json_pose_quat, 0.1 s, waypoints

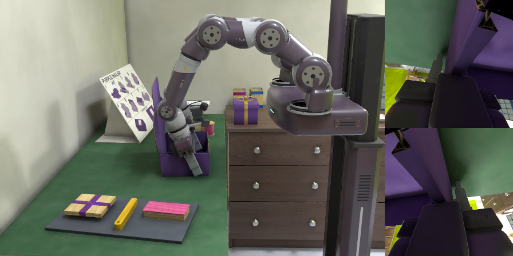R 400 -102 27, -40 -1 -92, 2 -100 0, 29. L 397 128 24, -39 -1 -92, 0 -100 1, 30. Base. Camera 356 1437 561, 4 -96 -29, -100 -3 -2
{"right": {"position": [0.400, -0.102, 0.027], "rotation": [0.000, 0.979, 0.012, -0.203], "gripper": 0.029}, "left": {"position": [0.397, 0.128, 0.024], "rotation": [0.003, 0.980, 0.001, -0.197], "gripper": 0.030}, "base": [0.000, 0.000, 0.000]}

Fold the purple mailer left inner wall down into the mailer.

{"right": {"position": [0.401, -0.103, 0.070], "rotation": [0.003, 0.996, 0.012, -0.090], "gripper": 0.037}, "left": {"position": [0.396, 0.128, 0.043], "rotation": [-0.001, 0.989, -0.001, -0.145], "gripper": 0.034}}
